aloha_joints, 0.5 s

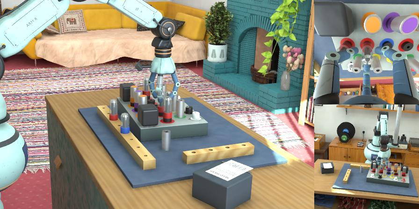R joints -4 42 76 0 58 -51, 598 42 135, 0 0 -100, 57 82 0, 46, tips 0 -31 147, 27 15 147, -26 15 146. Torso joints 311. Base. Camera -72 -1504 646, 37 88 -31, 92 -38 1
[-0.070, 0.725, 1.321, -0.008, 1.004, -0.884, 0.32, 0.000, -0.031, 0.147, 0.027, 0.015, 0.147, -0.026, 0.015, 0.146, 0.311, 0.000, 0.000, 0.000]

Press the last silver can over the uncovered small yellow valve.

[-0.051, 0.665, 1.309, -0.004, 1.082, -0.902, 0.32, 0.000, -0.031, 0.146, 0.027, 0.015, 0.147, -0.027, 0.016, 0.146, 0.311, 0.000, 0.000, 0.000]
